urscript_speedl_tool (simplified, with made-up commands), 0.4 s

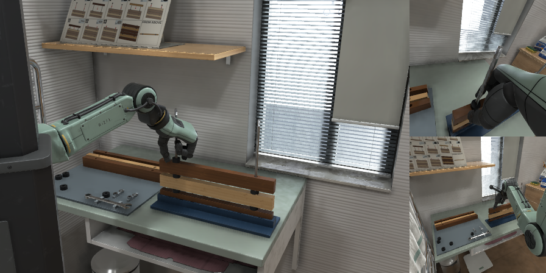R -81 433 1119, -12 93 33, 94 0 34, 19, tips 19 30 149, 20 83 150, 8 53 81, -13 51 73. Base. Camera 1342, 0 31 95, 100 -1 0

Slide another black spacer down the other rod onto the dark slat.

speedl(in_tool([-0.058, -0.004, -0.055, 0.00, 0.00, 0.00]), a=5)
rq_move(212)
set_thumb([0.000, 0.000, 0.000])
set_index([0.000, 0.000, 0.000])
set_middle([0.000, 0.000, 0.003])
set_ring([0.000, -0.006, 0.015])
set_base([0.000, 0.000, 0.000])
